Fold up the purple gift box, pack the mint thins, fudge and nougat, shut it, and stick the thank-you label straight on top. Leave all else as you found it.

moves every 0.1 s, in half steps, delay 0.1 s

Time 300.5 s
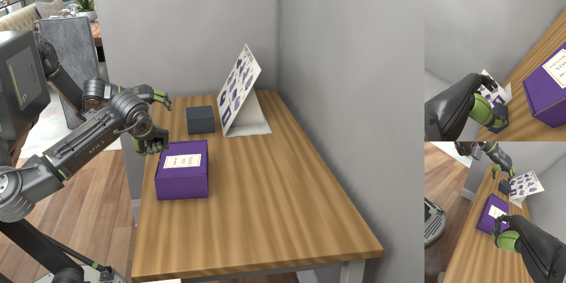C527 R453629471501600500517500599000t532578594i529610621m506540564r490538559l478537555e394607407 L447632558544581538413549497070t515496625i524411625m506411625r490460566l478461560e376644598

hold
hold
hold
L496498501
L496498501
hold
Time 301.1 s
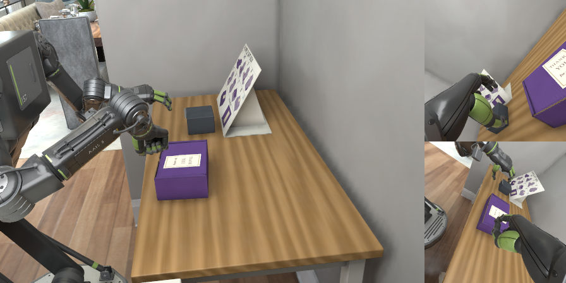C527 R453629471500600500517500599000t532578594i529610621m506540564r490538559l478537555e394607407 L447632558544581538413549497070t515496625i524411625m506411625r490460566l478461560e376644598

hold
hold
hold
hold
hold
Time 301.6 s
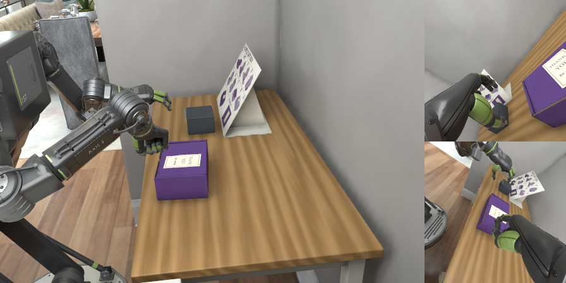C527 R453629471500600500517500599000t532578594i529610621m506540564r490538559l478537555e394607407 L447632558544581538413549497070t515496625i524411625m506411625r490460566l478461560e376644598

hold
hold
hold
hold
hold
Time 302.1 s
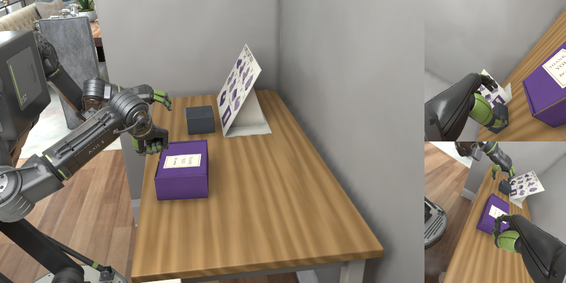C527 R453629471500600500517500599000t532578594i529610621m506540564r490538559l478537555e394607407 L447632558544581538413549497070t515496625i524411625m506411625r490460566l478461560e376644598

done
